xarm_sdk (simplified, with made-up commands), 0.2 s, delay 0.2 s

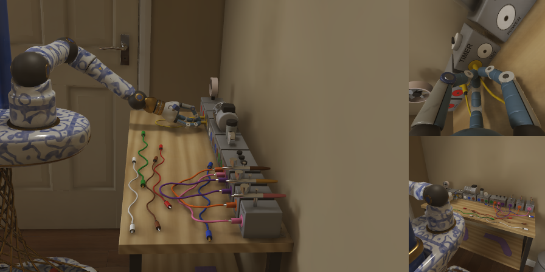R 619 312 39, 95 1 -32, -32 0 -95, 1, tips 0 -5 144, 10 4 145, -9 3 146. Base. Camera 406 -1501 660, 12 93 -35, 99 -11 6
arm.set_servo_cartesian([618.5, 312.0, 38.6, -108.6, 0.1, -89.6])
arm.set_gripper_position(7)
arm.move_thumb(0.0, -5.2, 143.7)
arm.move_index(10.3, 4.4, 145.4)
arm.move_middle(-8.8, 3.2, 145.7)
base.move(0.0, 0.0, 0.0)

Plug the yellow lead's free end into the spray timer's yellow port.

arm.set_servo_cartesian([612.9, 310.4, 36.8, -108.4, 0.0, -89.8])
arm.set_gripper_position(0)
arm.move_thumb(0.0, -2.3, 142.5)
arm.move_index(0.1, -0.1, 140.2)
arm.move_middle(2.6, -1.3, 140.1)
base.move(0.2, 0.0, 0.0)
